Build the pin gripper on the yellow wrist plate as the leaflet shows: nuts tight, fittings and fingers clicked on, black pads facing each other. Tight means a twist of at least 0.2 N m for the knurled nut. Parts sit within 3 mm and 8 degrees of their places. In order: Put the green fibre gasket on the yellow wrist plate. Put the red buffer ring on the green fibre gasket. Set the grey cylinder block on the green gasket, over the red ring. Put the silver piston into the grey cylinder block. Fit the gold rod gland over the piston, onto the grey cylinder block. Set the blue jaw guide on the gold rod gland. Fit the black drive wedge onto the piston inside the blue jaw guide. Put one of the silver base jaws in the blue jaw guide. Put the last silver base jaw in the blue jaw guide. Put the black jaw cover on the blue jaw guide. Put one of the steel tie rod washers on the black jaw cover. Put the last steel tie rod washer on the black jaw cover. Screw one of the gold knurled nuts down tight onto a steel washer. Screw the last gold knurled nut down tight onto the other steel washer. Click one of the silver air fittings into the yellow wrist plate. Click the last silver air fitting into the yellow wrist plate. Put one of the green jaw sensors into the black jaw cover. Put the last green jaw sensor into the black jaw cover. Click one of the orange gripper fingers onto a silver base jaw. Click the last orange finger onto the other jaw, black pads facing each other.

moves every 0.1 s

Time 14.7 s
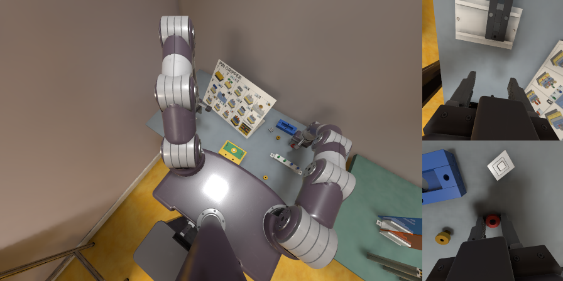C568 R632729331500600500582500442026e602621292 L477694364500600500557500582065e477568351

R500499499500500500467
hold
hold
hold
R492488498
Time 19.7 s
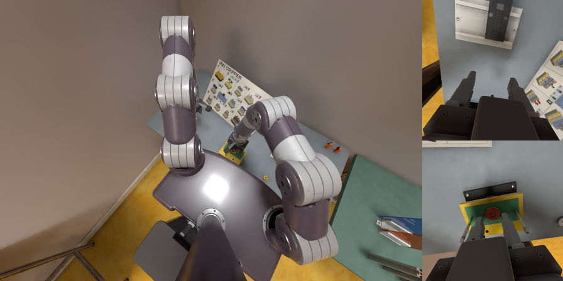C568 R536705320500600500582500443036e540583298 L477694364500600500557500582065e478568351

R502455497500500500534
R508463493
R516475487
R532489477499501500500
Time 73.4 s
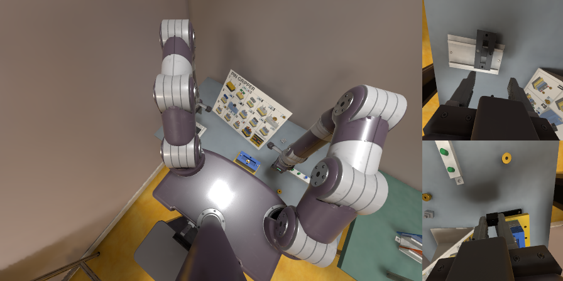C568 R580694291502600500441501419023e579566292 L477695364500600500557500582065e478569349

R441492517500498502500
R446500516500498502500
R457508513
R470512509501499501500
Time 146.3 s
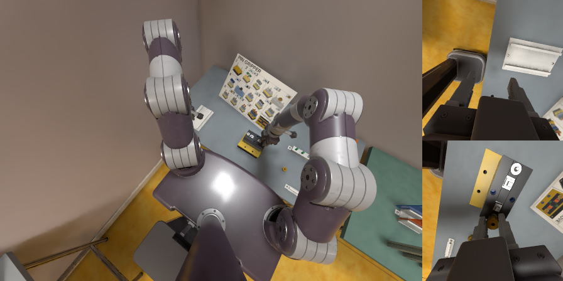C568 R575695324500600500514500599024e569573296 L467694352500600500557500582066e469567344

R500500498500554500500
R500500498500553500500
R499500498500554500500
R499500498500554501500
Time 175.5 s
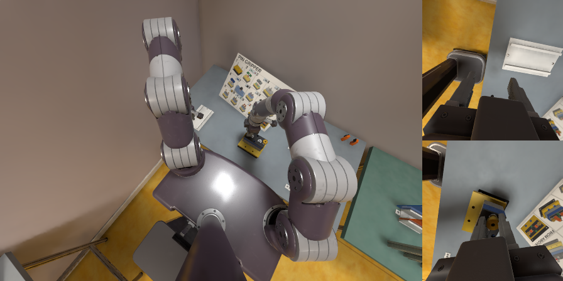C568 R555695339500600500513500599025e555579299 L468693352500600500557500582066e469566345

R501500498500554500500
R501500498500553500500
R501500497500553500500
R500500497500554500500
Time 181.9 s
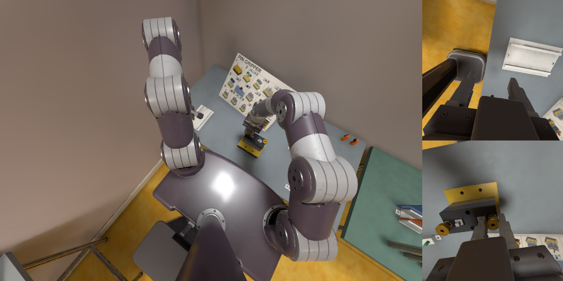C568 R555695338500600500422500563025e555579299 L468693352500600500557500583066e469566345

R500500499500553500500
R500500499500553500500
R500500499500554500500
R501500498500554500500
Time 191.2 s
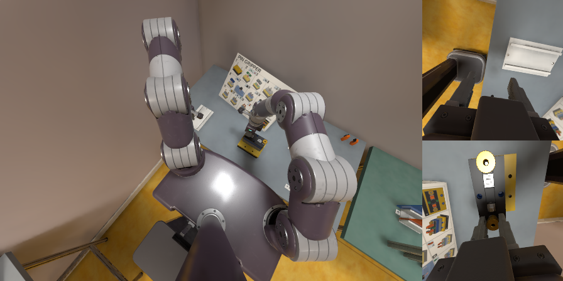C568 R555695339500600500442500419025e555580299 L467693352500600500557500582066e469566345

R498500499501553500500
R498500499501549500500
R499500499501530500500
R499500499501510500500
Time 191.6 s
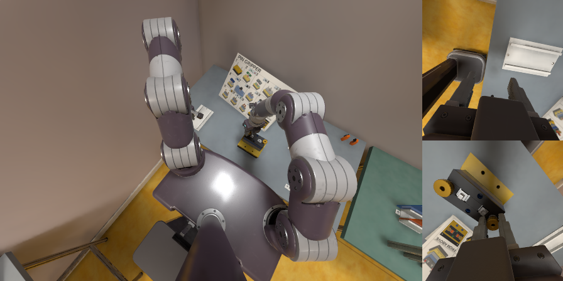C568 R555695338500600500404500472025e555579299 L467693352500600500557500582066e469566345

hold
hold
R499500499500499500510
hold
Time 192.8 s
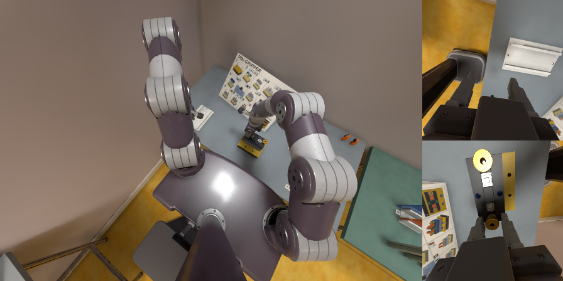C568 R555696339500600500458500409035e555579299 L468693352500600500557500582066e469566345

R500499498500447500500
R500499498500447500500
R501499499500447500500
R501499499500447500500
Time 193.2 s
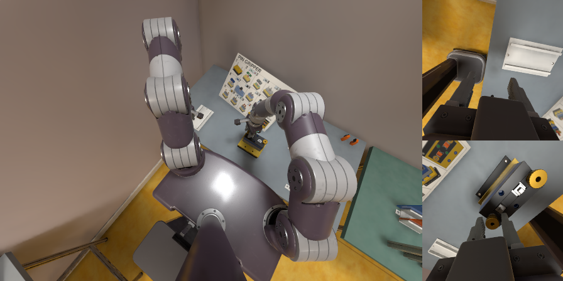C568 R555696338500600500538500407035e555579299 L468693352500600500557500582066e469566345

R500500498500446500500
R500500498500446500500
R500499499500446500500
R500499499500446500500
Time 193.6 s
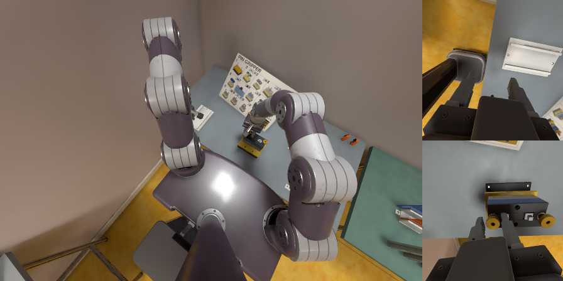C568 R555696339500600500594500466035e555580299 L468693352500600500557500582066e469566345

R500499499500447500500
R501499498500447500500
R501499498500447500500
R500499499500447500500
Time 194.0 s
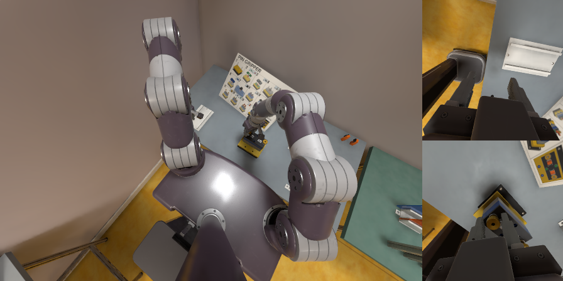C568 R555696338500600500589500546035e555580299 L468693352500600500557500582066e469566345

R500499499501446500500
R500499499501446500500
R500499498500459499465
R500499498500481499500
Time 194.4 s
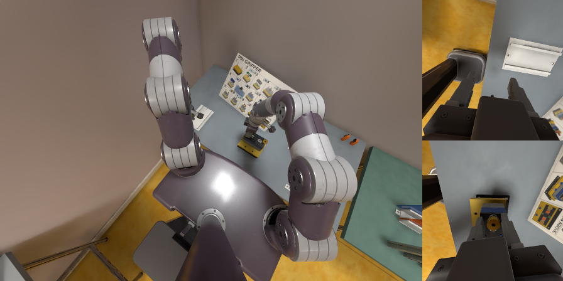C568 R555696339500600500533500595026e555580299 L468693352500600500557500582066e469566345

hold
hold
R500500498500513500500
R500500498500536500500
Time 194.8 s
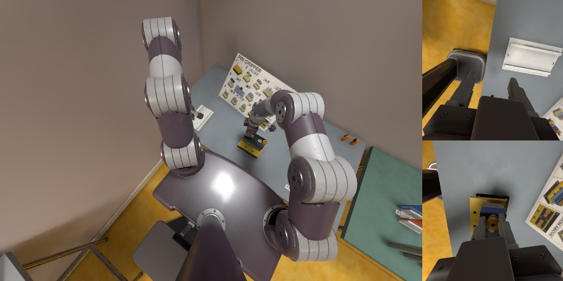C568 R555696339500600500536500593024e555580299 L468693352500600500557500582066e469566344

R500500498500551500500
R500500497500554501500
R500500497500555501500
R500500497500555500500
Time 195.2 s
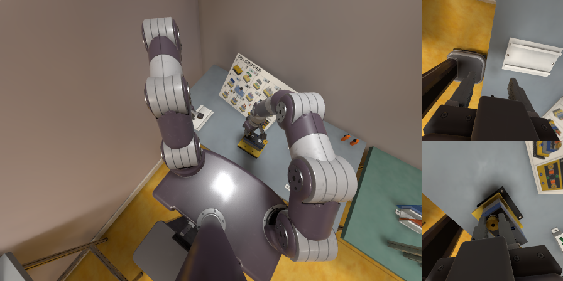C568 R555696339500600500592500539024e555580299 L467693352500600500557500582066e469566344

R500500497500555500500
R500500497500555500500
R499500497500555500500
R499500497500556501500
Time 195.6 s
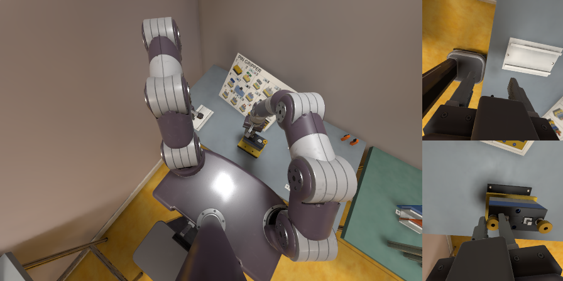C568 R555696339500600500590500457024e555580299 L467693352500600500557500582066e469566344

R499500497500555501500
R499500497500555501500
R499500497500555501500
R499500498500556501500
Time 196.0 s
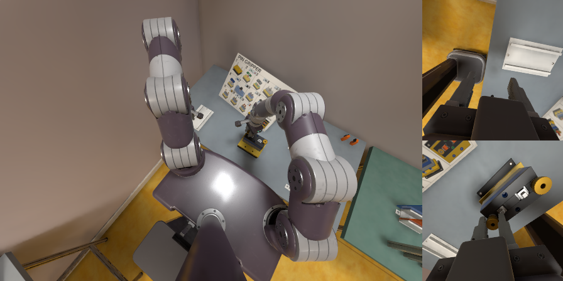C568 R555696339500600500529500404024e555580299 L467693352500600500557500583066e469566345

R499500498500556501500
R500500498500556500500
R500500498500544500500
R500500498500521500500
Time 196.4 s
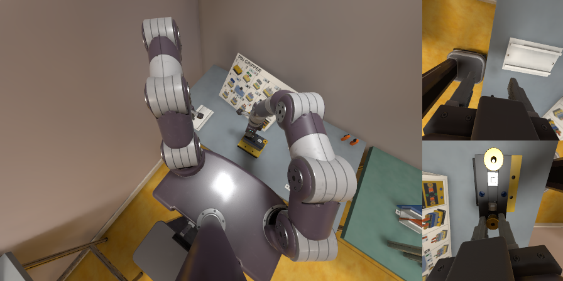C568 R555696339500600500455500411024e555580299 L468693352500600500557500582066e469566345

hold
hold
R500500497500502501510
hold
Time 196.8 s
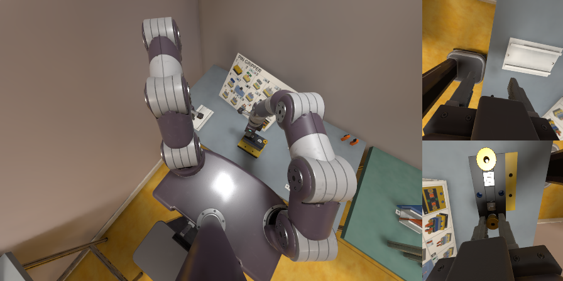C568 R555696339500600500452500412024e555580299 L468693352500600500557500582066e469566345

hold
hold
R501496499500501500500
R503485498
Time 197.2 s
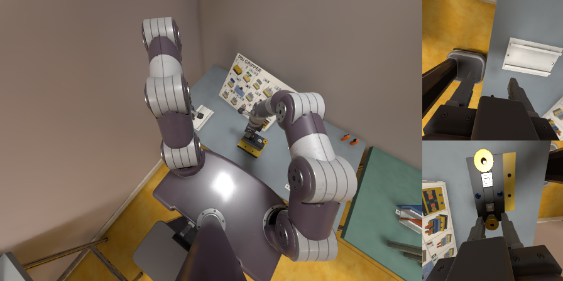C568 R555695338500600500450500413034e555579299 L468693352500600500557500582066e469566345

R507475497500500500494
R519479493500498500500
R534490488500495500500
R550499483500493500500
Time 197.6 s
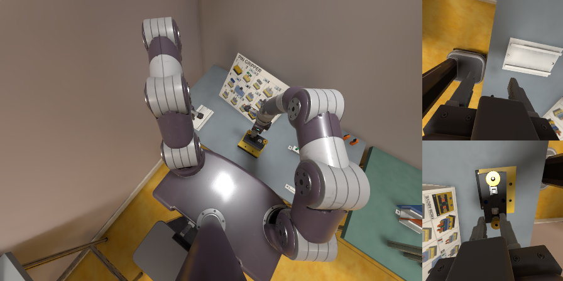C568 R564688336499600500453500412028e561572296 L468693352500600500557500583066e469566345

R561504481500492499500
R565509479500492499500
R566512479500492499500
R564516479500492499500
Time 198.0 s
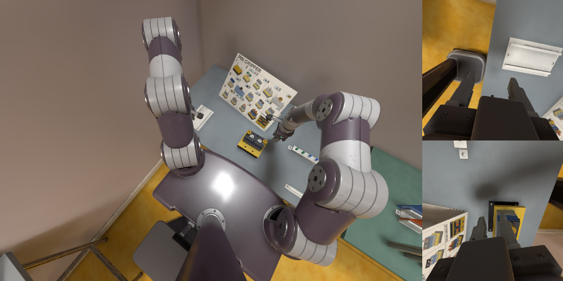C568 R591691327499600501465500406028e579574292 L467693352500600500557500582066e469566345

R564520479500492499500
R564521479500492499500
R564521479500492499500
R564521479500493499500
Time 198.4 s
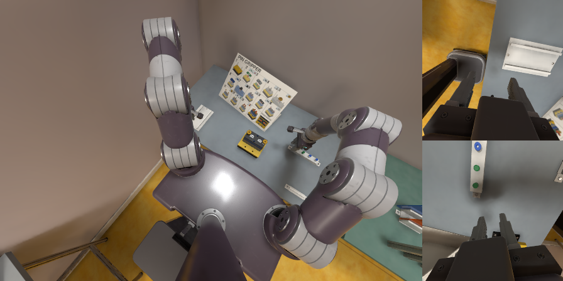C568 R619701318499600500476500403028e597584288 L467693352500600500557500582066e469566345

R564521480500493498500
R564521480500492498500
R561520480500492499500
R551516483500494499500
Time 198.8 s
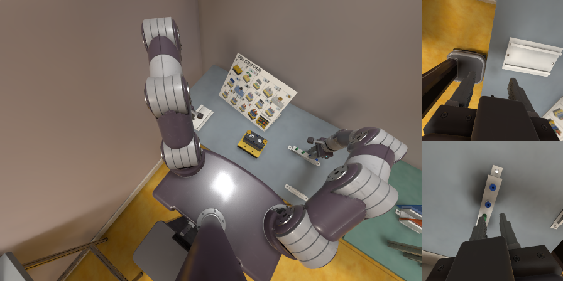C568 R647710309498600500488500401028e613599280 L467693352500600500557500582066e468566345

R537511488500496498500
R519506494500497498500
R505501498
hold
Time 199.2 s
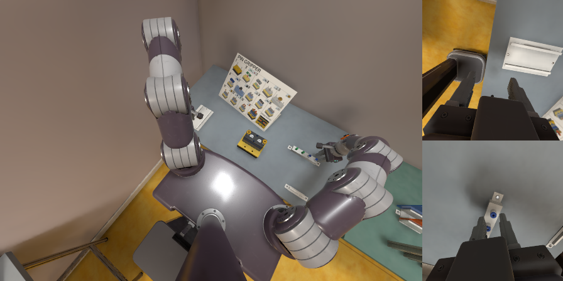C568 R656714306499600500492500400028e617606277 L467693352500600500557500582066e468566345

hold
hold
hold
R500500500
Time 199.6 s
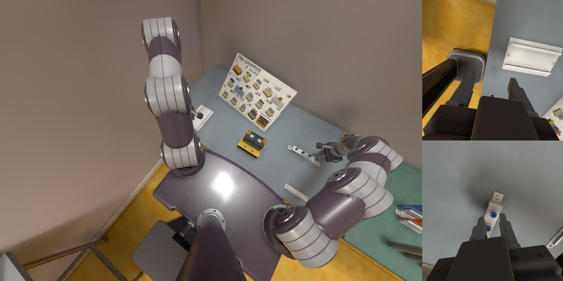C568 R656714306500600500492500400028e617606277 L467693352500600500557500582066e468566345

hold
hold
hold
R501509498
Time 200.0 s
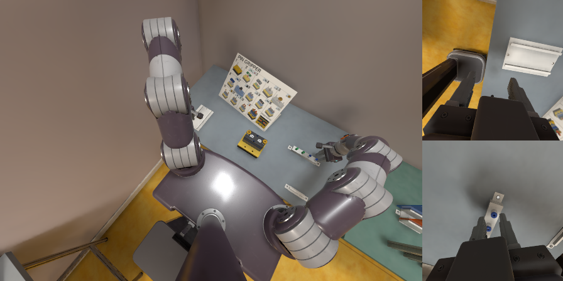C568 R657714307500600500492500400028e617606277 L467693352500600500557500582066e468566345

R502518496
R501517496
R500510498
hold
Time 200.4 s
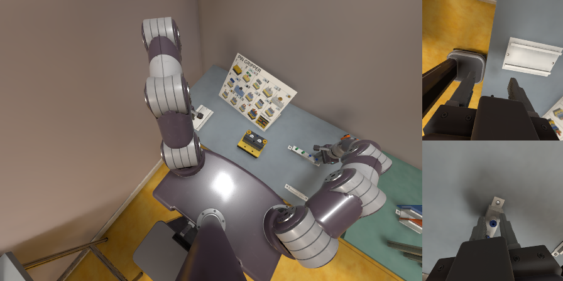C568 R657721306500600500492500400028e617613277 L467693352500600500557500582066e468566345

R499500499
hold
R499499499500500500472
R500499499
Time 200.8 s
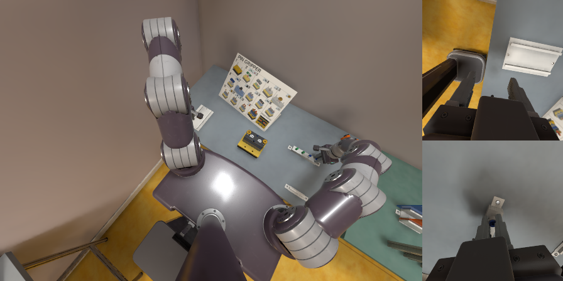C568 R657721306500600500492500400013e618613277 L467693352500600500557500582066e468566345

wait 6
R499499499
hold
hold
R498484499
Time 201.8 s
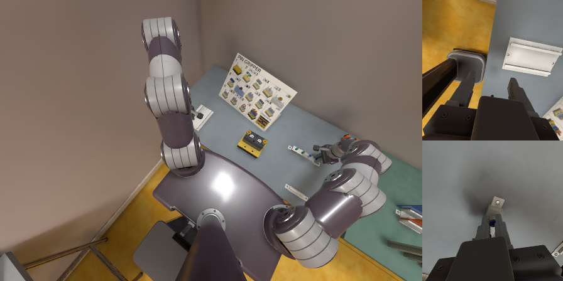C568 R657720305500600500492500400013e617613277 L467693352500600500557500582066e468566345

R495470499
R486471499500497500500
R475479501500493500500
R460482504500487500500
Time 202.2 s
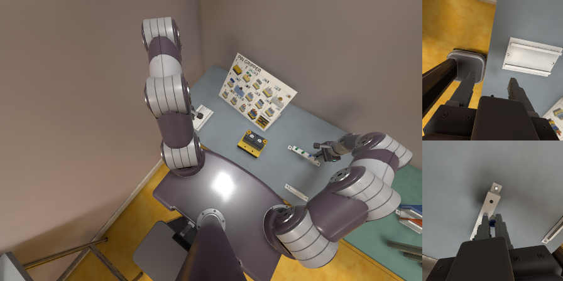C568 R649709307501600501500501400013e615598278 L467693352500600500557500583066e468566345

R446481506500482501500
R437479507499480501500
R434478507499479501500
R433478507499478501500
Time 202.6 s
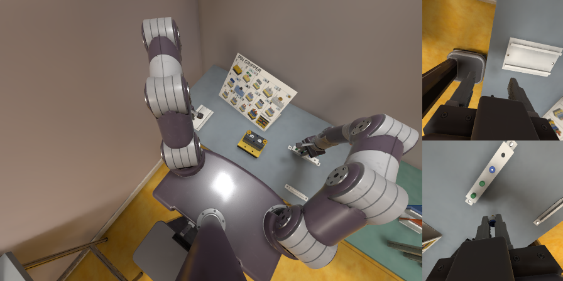C568 R622700310502600500530500405013e601582283 L467693352500600500557500583066e469566345

R433478507500479502500
R434478506500479502500
R435478506499479501500
R435479506499479501500
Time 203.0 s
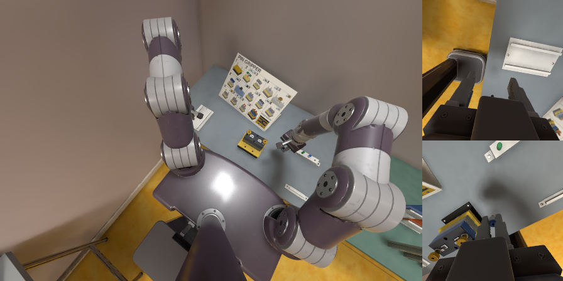C568 R593690314502600500559499419013e583570286 L467693352500600500557500583066e469566345

R439481506500480502500
R452487504500485502500
R464495503500489501500
R467509503500490501500
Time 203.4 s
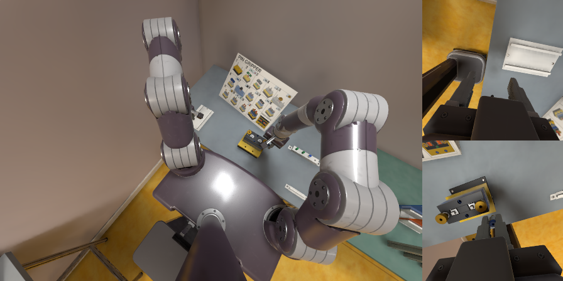C568 R574686317501600501575499434013e569564287 L468693352500600500557500583066e469566345

R467522503500489501500
R473531503500491501500
R481536502500494501500
R491536500
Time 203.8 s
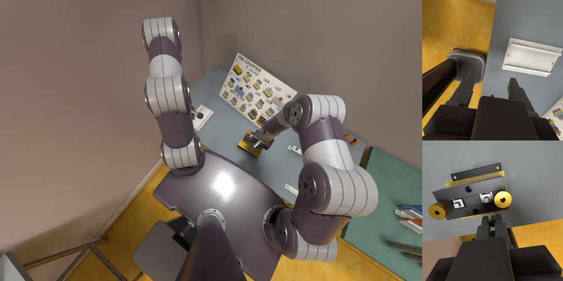C568 R564701318500600499582499443013e561575294 L468693352500600500557500582066e469566345

R498531499
R500518498501499500500
R500506498
hold
